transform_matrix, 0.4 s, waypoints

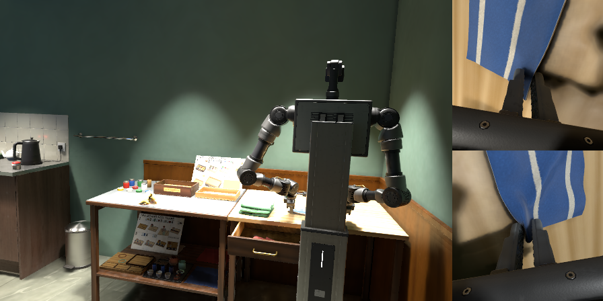R 345 -124 825, 48 7 -87, 87 3 49, 13. L 337 186 826, 49 -3 -87, -87 -3 -48, 11. Base. Camera -1644 58 1423, 95 28 -12, 28 -96 3
right matrix: -0.057 0.873 0.484 0.345 0.997 0.026 0.072 -0.124 0.050 0.486 -0.872 0.825; gripper: 0.013
left matrix: 0.010 -0.874 0.485 0.337 -0.999 -0.030 -0.033 0.186 0.044 -0.484 -0.874 0.826; gripper: 0.011
base: 0.000 0.000 0.000

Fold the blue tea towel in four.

right matrix: -0.065 0.885 0.462 0.336 0.996 0.029 0.086 -0.124 0.063 0.465 -0.883 0.845; gripper: 0.017
left matrix: 0.001 -0.886 0.464 0.328 -0.998 -0.027 -0.049 0.186 0.056 -0.463 -0.885 0.846; gripper: 0.018
